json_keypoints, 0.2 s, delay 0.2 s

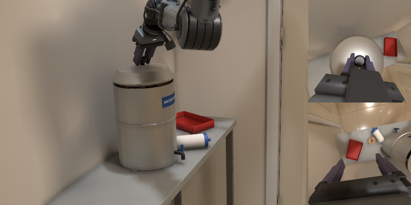R 366 -437 1084, 0 0 -100, -1 100 0, 94. L 451 -124 1066, 50 -29 -82, -50 -87 0, 31. Base. Camera -231 1176 1323, 43 -86 -27, -90 -43 -6
{"right": {"points": [366.2, -437.4, 1204.3, 366.5, -494.5, 1084.4, 365.6, -380.5, 1084.3]}, "left": {"points": [391.4, -89.7, 1164.3, 438.2, -146.1, 1065.9, 463.6, -101.9, 1065.9]}, "base": [0.0, 0.0, 0.000]}

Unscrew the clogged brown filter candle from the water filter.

{"right": {"points": [389.5, -354.0, 1203.7, 392.5, -397.0, 1083.7, 386.8, -311.2, 1083.7]}, "left": {"points": [390.3, -50.4, 1214.8, 446.2, -91.5, 1116.4, 455.6, -73.7, 1116.4]}, "base": [-0.2, 0.2, 0.000]}
